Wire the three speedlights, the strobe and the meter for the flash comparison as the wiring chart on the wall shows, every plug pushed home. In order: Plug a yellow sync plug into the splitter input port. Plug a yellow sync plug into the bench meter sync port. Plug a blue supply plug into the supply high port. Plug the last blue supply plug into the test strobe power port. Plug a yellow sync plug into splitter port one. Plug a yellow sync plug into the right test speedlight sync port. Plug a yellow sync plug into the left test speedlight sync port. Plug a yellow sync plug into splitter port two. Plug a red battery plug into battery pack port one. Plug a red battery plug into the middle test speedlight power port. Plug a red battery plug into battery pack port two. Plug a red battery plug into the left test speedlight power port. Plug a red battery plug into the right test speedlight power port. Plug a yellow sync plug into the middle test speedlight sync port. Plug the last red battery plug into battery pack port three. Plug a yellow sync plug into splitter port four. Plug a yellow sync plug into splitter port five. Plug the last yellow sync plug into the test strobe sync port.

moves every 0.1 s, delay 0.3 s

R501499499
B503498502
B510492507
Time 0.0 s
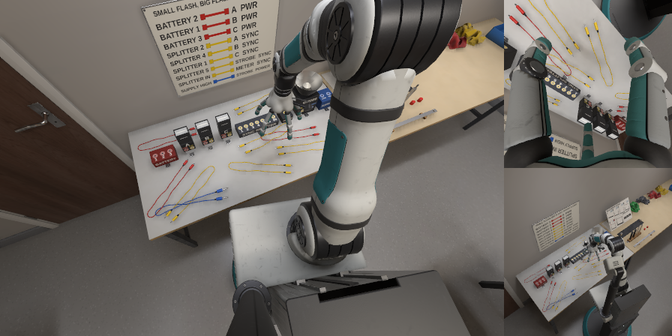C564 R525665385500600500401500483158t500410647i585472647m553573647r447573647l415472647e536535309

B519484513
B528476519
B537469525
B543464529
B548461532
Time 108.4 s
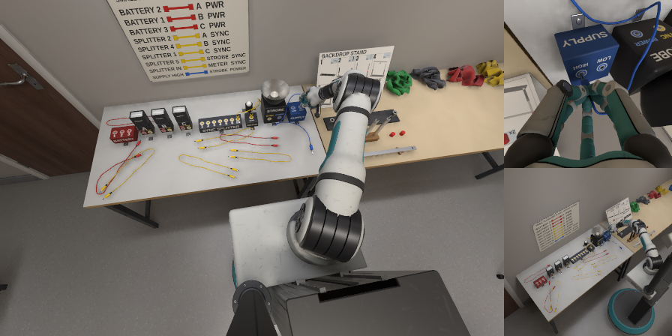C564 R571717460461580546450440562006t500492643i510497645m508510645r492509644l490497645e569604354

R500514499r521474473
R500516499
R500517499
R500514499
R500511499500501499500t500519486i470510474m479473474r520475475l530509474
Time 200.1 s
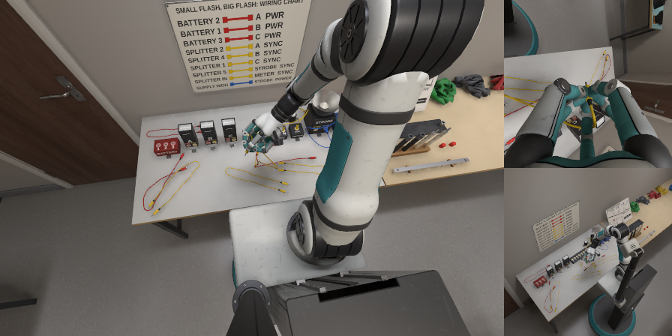C564 R497661349441572464437486576006t500491641i509497640m509508642r491508642l491497641e539534307

R488523511509474508500
R489522513509474508500
R490522517510474509500
R492522520510475510500
R495521524511476511500
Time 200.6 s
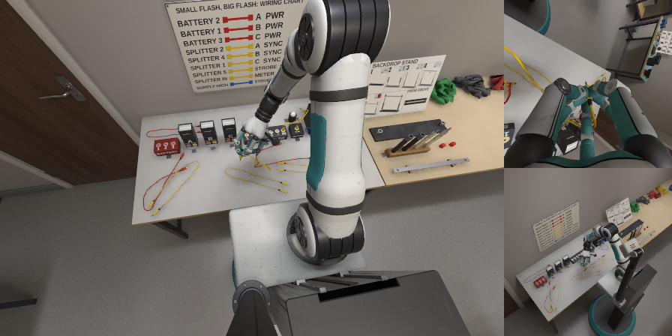C564 R490675353454572447411467533006t500491641i509497640m509508642r491508642l491497641e531546325

R498520527511476512500
R501520531512476512500
R503521534512476511500
R507520537512477511500
R510520541512479511500
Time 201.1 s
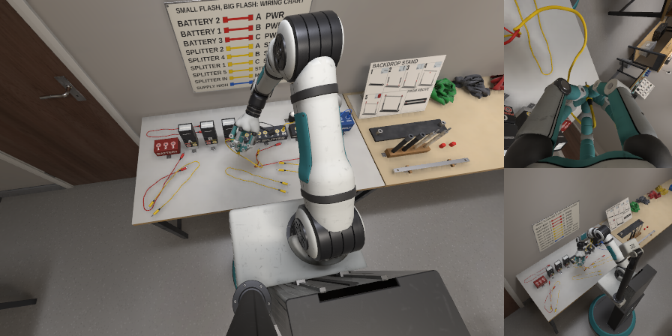C564 R487685364465574442414450488006t500491641i509497640m509508642r491508642l491497641e525560338

R512519543512483510500
R513518543511488507500
R512519543509495504500
R509520544508501502500
R505522543508503501500
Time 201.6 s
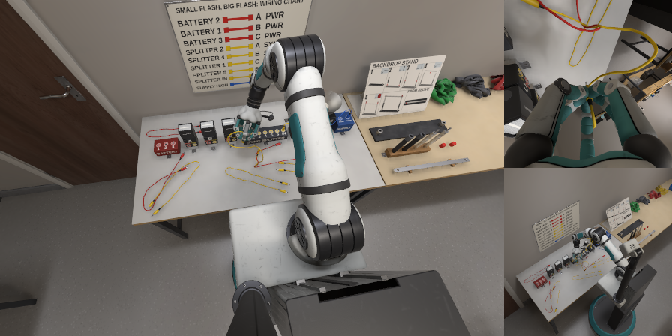C564 R491698387472580447441442444006t500491641i509497640m509508642r491508642l491497641e524575348

R502525541508503501500
R500531536507502501500
R499535529506502501500
R500533517504502501500
R500526506
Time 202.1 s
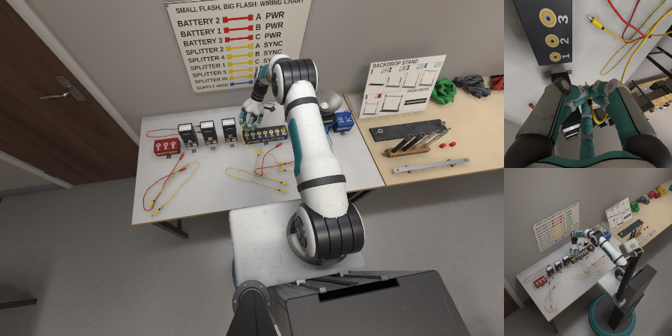C564 R494711411470585458443448436006t500491641i509497640m509508642r491508642l491497641e527594356

R500514501
R500504499
hold
hold
hold
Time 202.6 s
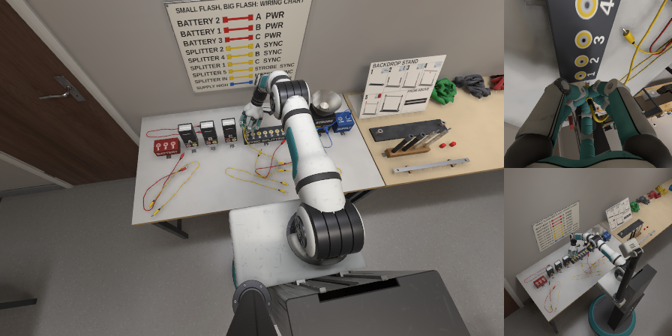C564 R493724417468587462443450434006t500491641i509497640m509508642r491508642l491497641e527612358

hold
R501498499
hold
R501498499
hold
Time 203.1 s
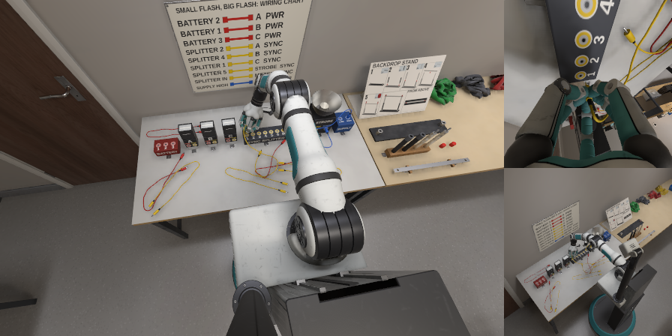C564 R493724417468587462443450435006t500491641i509497640m509508642r491508642l491497641e527611358

hold
hold
hold
hold
R500499499505500496500
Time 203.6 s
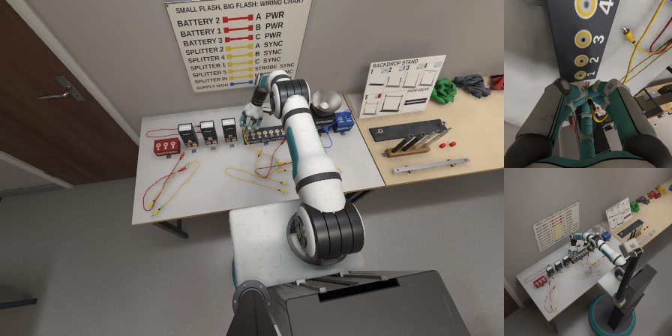C564 R493724417468587462443450435006t500491641i509497640m509508642r491508642l491497641e527611358

R499499499510500492500
R499498498513499490500
R500499498512499490500
R500498499507500494500
R501499500503500498500
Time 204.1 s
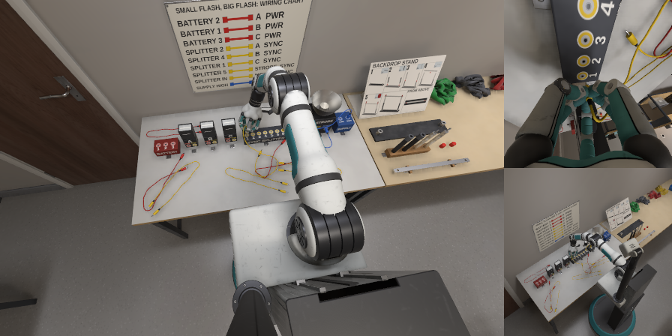C564 R493724417475592470440461430006t500491641i509497640m509508642r491508642l491497641e525605357

R501499500
hold
hold
hold
hold
hold
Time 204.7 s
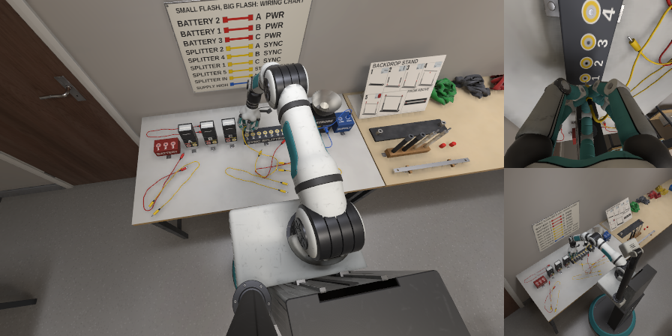C564 R493724418482596479438472427006t500491641i509497640m509508642r491508642l491497641e522597355

R501502499
R501504499
R501505499
R501503499
R501503499
R501504499
R501504499
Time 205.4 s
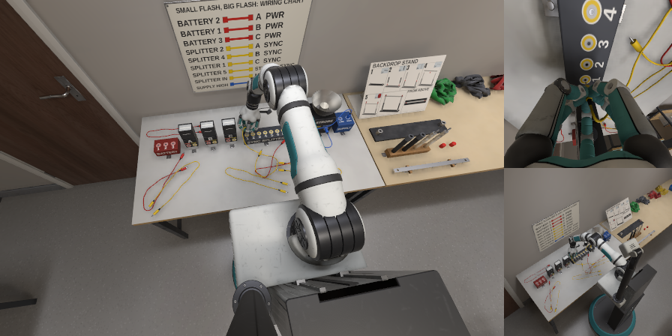C564 R493726418482596479438472427006t500491641i509497640m509508642r491508642l491497641e522598356

R501503499
R501503499
hold
hold
hold
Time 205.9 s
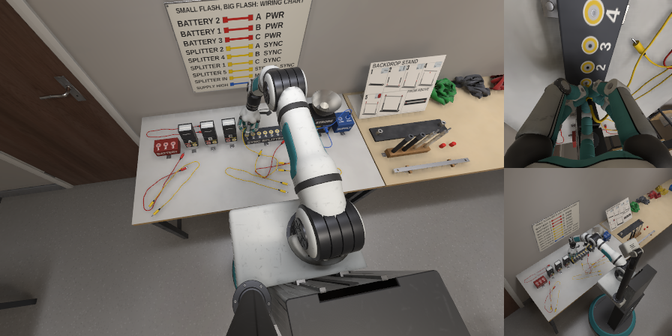C564 R493728418482596479438472427006t500491641i509497640m509508642r491508642l491497641e522600356

R501504498
R501508498
R500509499
R501510498
R501513498
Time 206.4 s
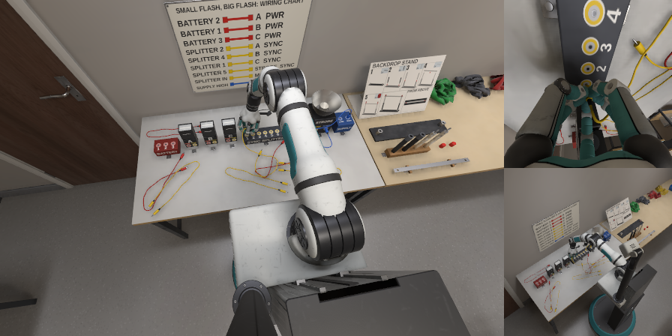C564 R493729418482596479438472427006t500491641i509497640m509508642r491508642l491497641e522601356

R500514498
R500512498
R500511498
R500506498
R500501497
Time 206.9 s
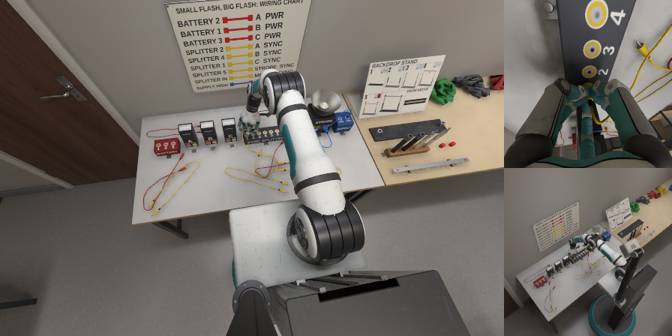C564 R493731419482596479438472427006t500492641i509498640m509508642r491509642l491497641e521604357

R500499498
R500497498
R500496498
hold
hold
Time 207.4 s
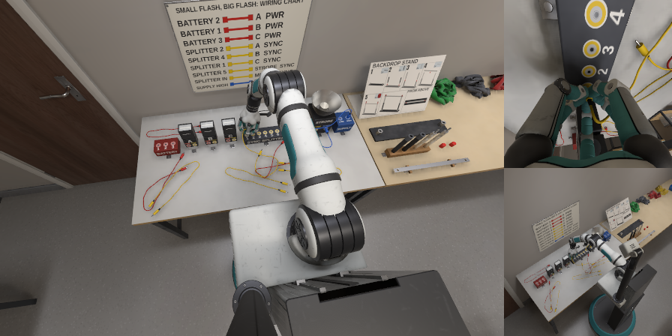C564 R493730418482596479438472427006t500491641i509497640m509508642r491509642l491497641e522603356

R501500499
R501503499t500515490i478507483m483480481r517481481l523508482
Rt500505497i492503495m494492495r506493495l509503495
R500501499t500499500i500499500m500499500r500499500l500499500
Ri499500500m500500499r500499500l500500499
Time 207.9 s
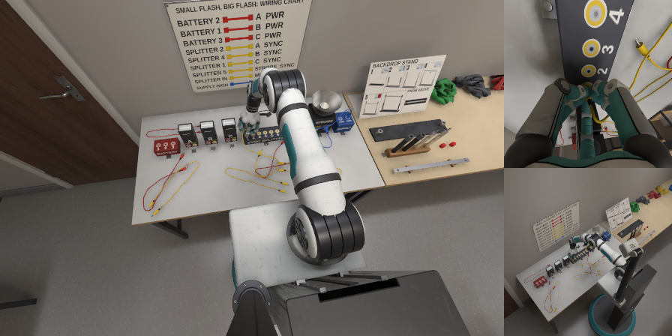C564 R493731417482596479438472427006t500491641i509497641m509508642r491508642l491497641e521602356

R501500498t500501499i499500499m499499499r501499499l501500499
R501498498r501499499
R501496498i498501499
R501493499
R501489499t500500499i499500499m499500499r501500499l500501499
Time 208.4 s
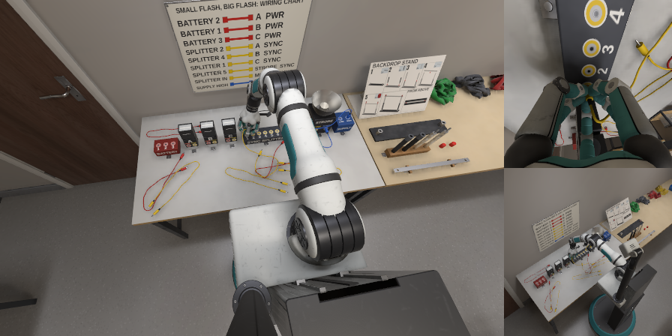C564 R493730418482596479438472427011t500489642i511496642m511510644r489510643l489496642e521602356

R501486499t500498499i501499499m501502498r499502498l498500499
R501484499t500500499i500500499m500500499r500501499l500501499
R501484499t500493502i507498503m503506502r496506502l493498503
R501484499t500488504i512496504m505510503r495510504l488497504
R501489499t500488504i512496504m505510503l488496504
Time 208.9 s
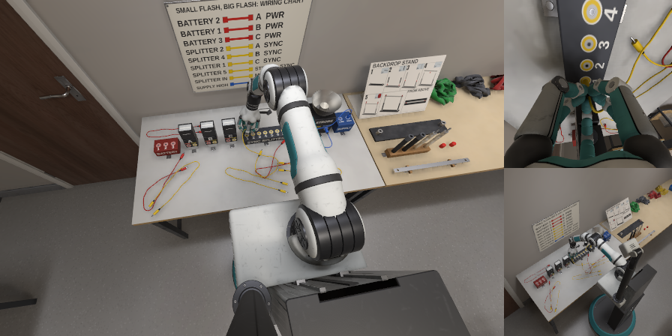C564 R493726417482596479438472427013t500487642i512496641m510511642r489511642l488496641e522599356

Rt500492502i509497503r497507502
Rt500496502l495498502
Ri503499501m501502501r498503501
Rt500498501r498503502
Rt500499500
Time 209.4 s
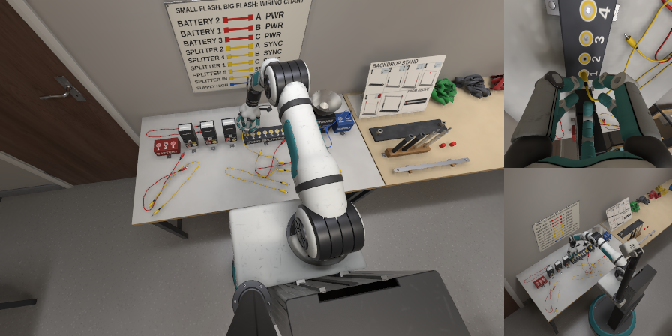C564 R493721417482596479438472427036t500474646i524492646m516521646r485520646l476492646e522594355

hold
Rr499502500
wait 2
R503487502
R505476504500501499500
R508471500501507497500r499500500
R511476493501513495500t500502500i499500500m499499500r501498500l502501500
R511487485501520492500t500505500i496501501m497496501r503495500l505502500
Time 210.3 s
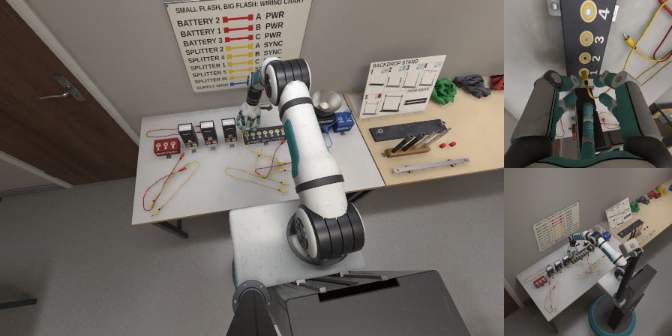C564 R493718418482596479437472427041t500472647i526491646m516522646r483524647l474491647e522593354

R510501477501525490500t500505500i496501500m497496500r504495500l505502500
R509510471501527490500t500505500i495502500m497496500r504495500l505502500
R510513469502527491500t500505500i495502500m496495500r504495500l506502500
R510516468503528492500t500505500i495502500r504495500l506502500
R510519467503528493500t500505500i495502500m496495500r504495500l506502500
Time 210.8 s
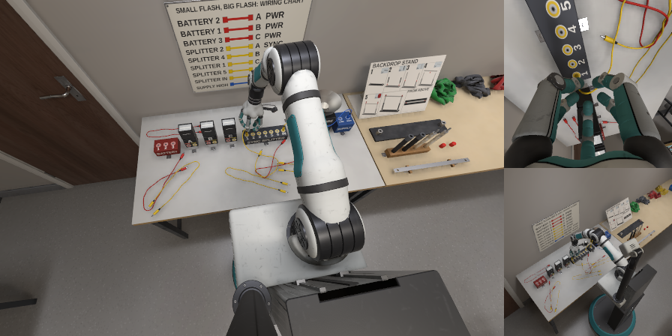C564 R498712412489598486414483452032t500477647i523492647m514519647r486520647l478493647e523580350

R509522466503528494500t500506499i495502499m496495499r504495499l506502499
R509524466503528494500t500506499i495502499m496495499r504494499l506502499
R509528466503528495500t500505500i495502500m497495500l506502500
R509529468504527497500t500504500i496501500m497496500r503495500l505501500
R507524477503521499500t500504500i496501500m497496500r503495500l505502500
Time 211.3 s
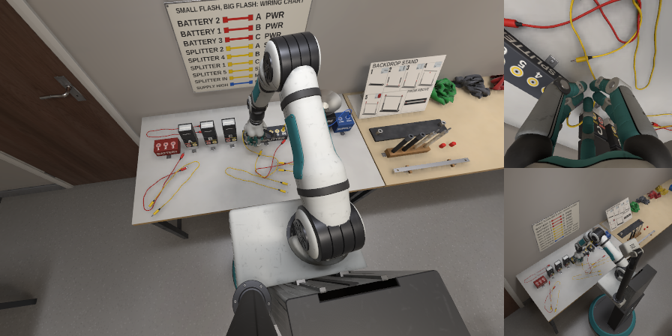C564 R503722395497600495400497501014t500485646i516495646m509512647r491513647l486496647e520573346

R504516487502513500500t500505500i495501500m496494501r504495500l508502502
R502507495501506500500t500506500i495502500m495493502r505493501
R501501498500502500500t500507499i493502499l508502499
Ri491503500
Rt500508496i491503495m492490495r508489494l512504494
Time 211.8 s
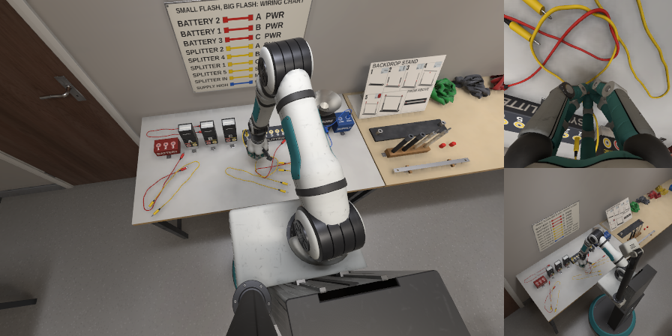C564 R506735383500600500407500537006t500489648i512496648m507508650r493509649l489497652e518577347

Rm493491495r507490495l511503495
R501506500t500507496i492502494
R500515500i492503495m493491495r508490495l511504495
R500518500t500507496
R500514500
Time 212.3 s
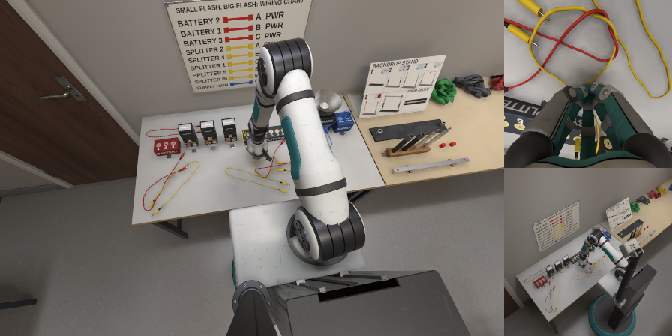C564 R506735383500600500407500537003t500491649i511497649m506507651r494508652l490497652e518577347

R501507500t500509495i490504494m492490494r509488493l515506493
Rt500521486i473510480m480474479r520473479l533512478
R497503498500501500500t500531476i461514463m471462461r529460460l547517459
R491502496500502500500t500535472i457516456m468459453r531457452l551518451
R485502494500503500500t500535472
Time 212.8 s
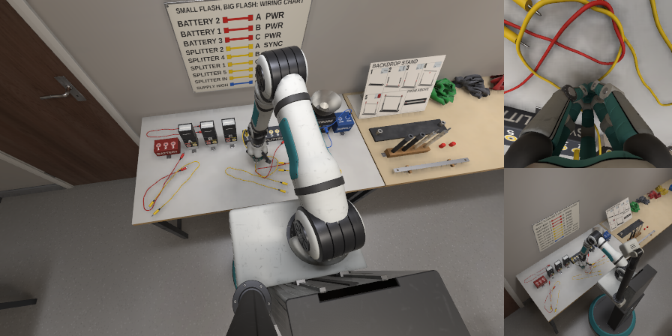C564 R506741384500600500407500537001t500491648i511495649m506505651r495507651l492497651e517583350

R482502494499503500500
R479502493499503501500
R477502493500502501500
R476502492500502501500
R476502492499503501500
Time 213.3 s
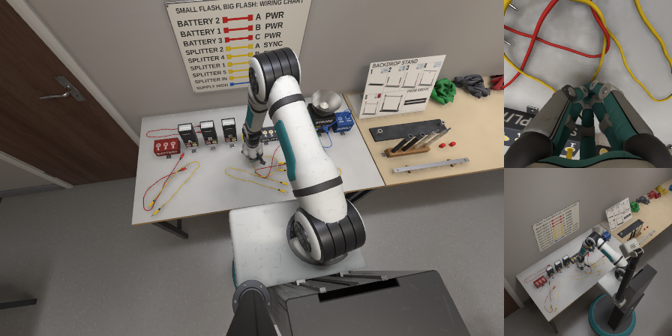C564 R500741383501600500409501542000t500492648i509494648m505502649r496505650l493496651e513583349

R476502493499503500500
R476502493500503500500
R477502493500502501500
R479502493500502501500
R481502494499503501500
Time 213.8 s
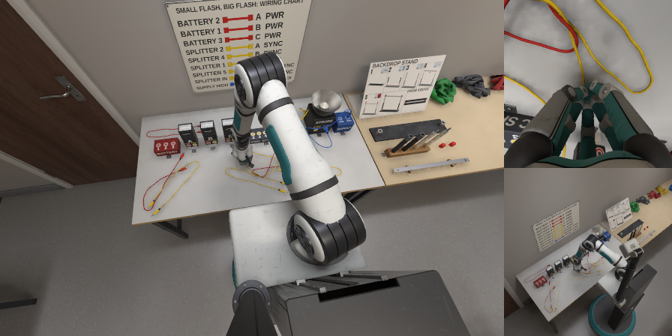C564 R487741380501600500411501546000t500492648i509494648m505502649r496505650l493496651e505584346

R484502495499503501500
R490502496
R496502497500501501500r530459454
R499498498t500528478i463515465m473468465r526464463l544516462
R500492498t500517488i475511482m484483484r516478481l528510480
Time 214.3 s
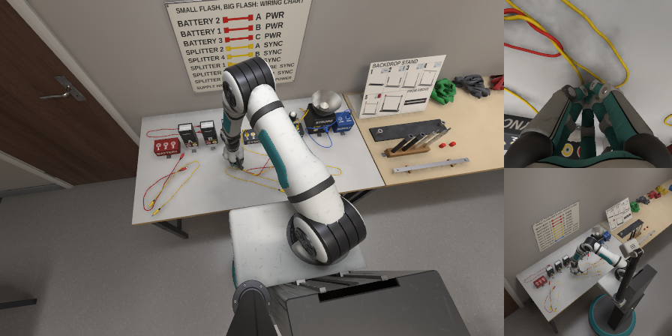C564 R478741377501600500414501551000t500492648i509494648m505502649r496505650l493496651e498585343

R500486499t500502497i495504496m497500495r502497495l504502494
R501480499t500494500i503501499m503507497r495506498l493498498
R501484499t500491500i505499499m504508497r495507497l492497497
R501492499t500490500i507498499m506509498r495507497l492497497
Rt500489500i509498499m507510500r494508498l491497498
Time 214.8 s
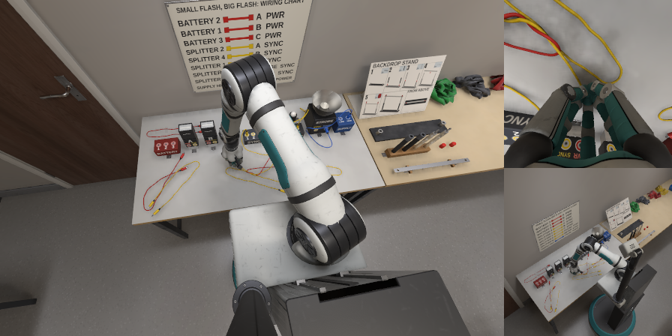C564 R477738377500600500414500551000t500492647i510496648m505505650r495507651l491497651e499582341

Rt500493500m505507500
Rr497504500
hold
hold
hold
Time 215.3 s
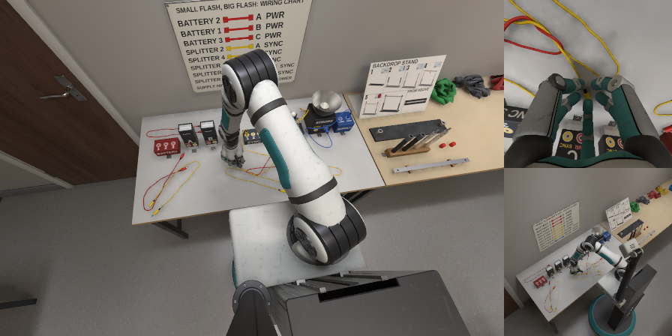C564 R477734377500600500414500551027t500478647i520494646m512517647r488517646l480493647e499579340

R500497502500494500500t500498500i502499500m501502500r499502500l498500500
R499495506500487500500t500495500i505498500m503505500r497504500l495499500
R498495509500481500500t500492500i508497500m505507500r495507500l492497500
R497497511500476500500t500493500
R496499513500474500500m503504500
R497501513500474500500
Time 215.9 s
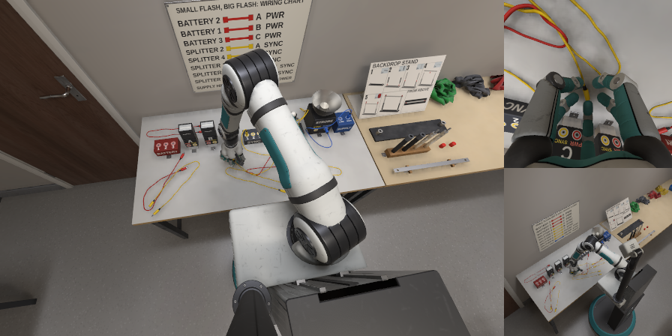C564 R476733378500600500408500540036t500474647i525492647m515521647r485521647l476492647e500579340

R498503511500479501500l499500500
R499504507500484500500
R500503503
R500501500501497500500
hold
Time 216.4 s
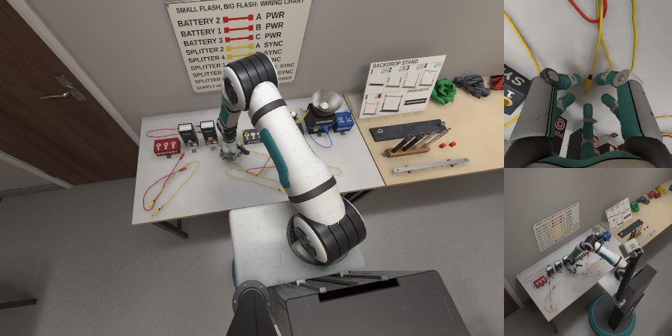C564 R474734385500600499400500498048t500468647i530490647m519526647r481526647l470490647e500582342

hold
hold
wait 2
R501499500500501501500
R501500500
R501509499
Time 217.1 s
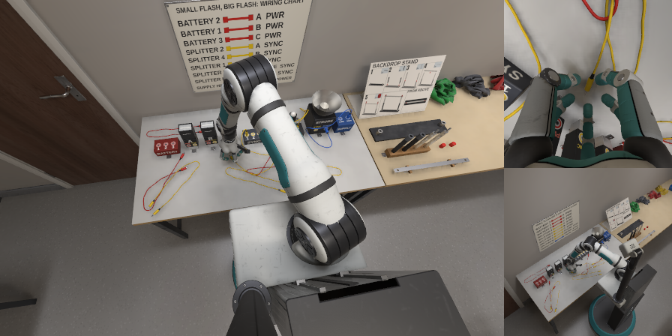C564 R474735385500600500400500493048t500468647i530490647m519526647r481526647l470490647e500583342

R501517499
R501517499
R502511500500500500500
R507505500
R512501500
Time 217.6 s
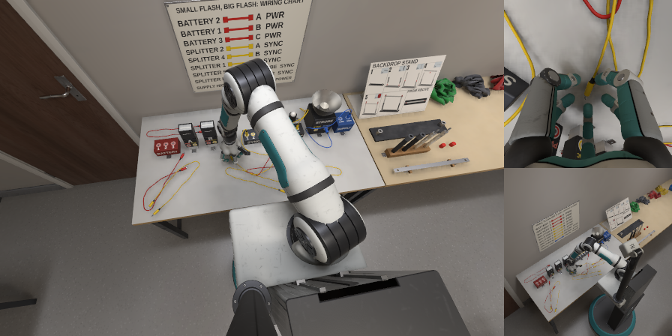C564 R474740385500600500400500493048t500468647i530490647m519526647r481526647l470490647e499586343

R514499500
R513497500
R508488500
R502479500
R499483499
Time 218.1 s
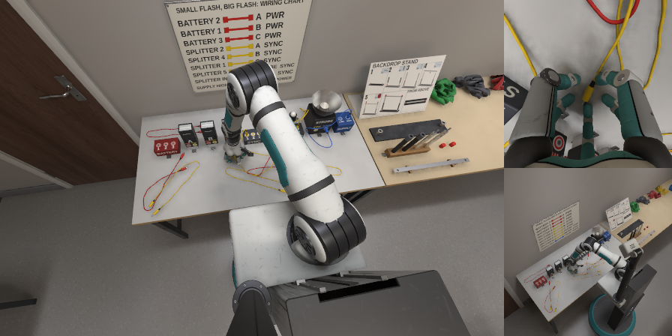C564 R478742386500600500400500493048t500468647i530490647m519526647r481526647l470490647e501588345

hold
R501499499
hold
hold
hold
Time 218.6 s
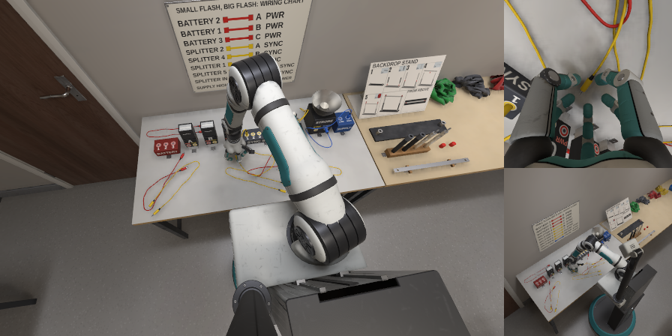C564 R479736386500600500400500493048t500468647i530490647m519526647r481526647l470490647e502583344

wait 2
R501490499t500504500i497501500m498497500r502497500l504501500
R501482499501500501500t500505500i495502500m497496500r503496500l505502500
R501478499502500501500t500505500m497496500r503496500l505502500
R501480500t500505500i495502500m497496500r503496500l505502500
R500487500t500504500i496501500m497496500r503496500l504501500
R501495499t500508496i490503495m494491495r507491495l511503495
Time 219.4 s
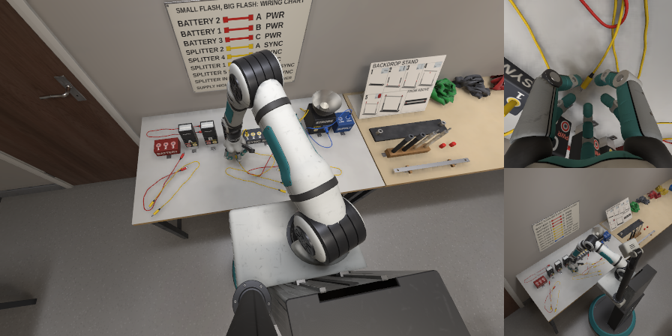C564 R479733386499600500400499494043t500471647i528491647m517524647r483524647l472491647e503580343

Rt500501500i499500500m499499500r501499500l502500500
Ri500500501m500500501r500501501
Rr498503502
B499503500
Rl499500500 B499509500
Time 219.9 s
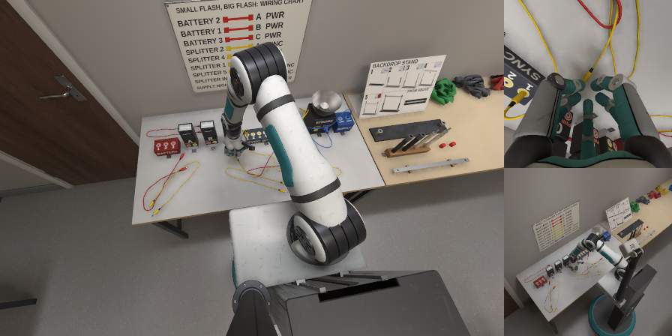C564 R479727386499600502400499493025t500479645i519494644m512516644r489516645l482494645e504576341

R500499499 B498515500
B497522500
B495528500
B494533500
B494538500
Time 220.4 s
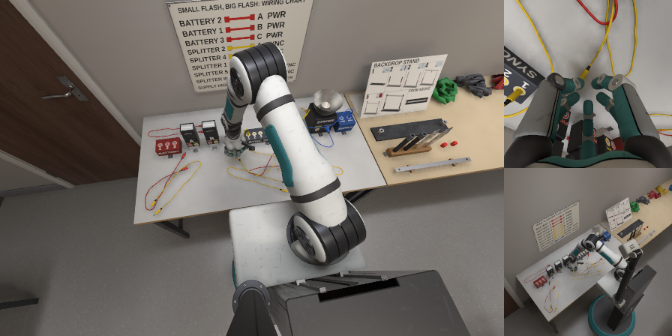C564 R479727386499600501400499493030t500477647i522493647m513518647r487519647l478493647e503576341

B493543500
B492548500
B492551500
B492555500
B491557500
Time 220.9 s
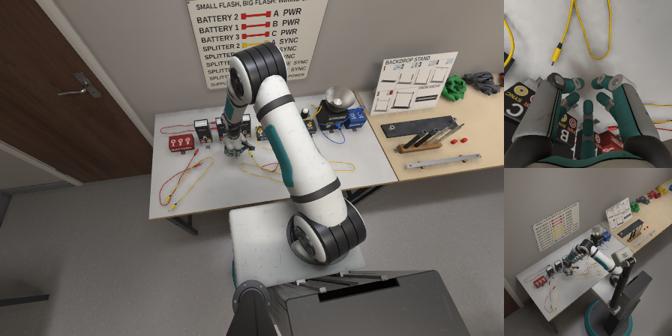C564 R479727386499600502400499493030t500477647i522493647m513518647r487519647l478493647e503576341

B490559500
B490560500
B490561500
B490561500
B491561500
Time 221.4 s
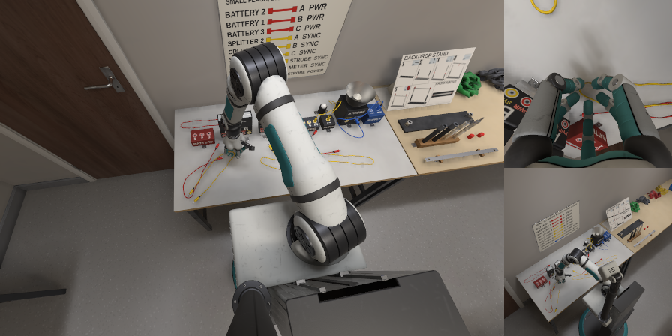C564 R479728386499600501400499493030t500477647i522493647m513518647r487519647l478493647e504576341

B491559500
B491557500
B491554499
B492551499
B492547500
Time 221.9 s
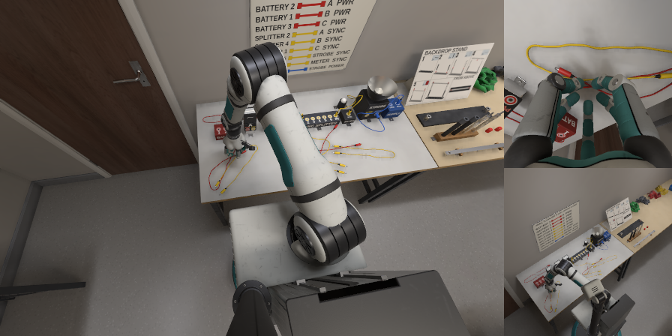C564 R479727386499600502400499493030t500477647i522493647m513518647r487519647l478493647e504576341

B493542500
B494537500
B495532500
B496527500
B497521500
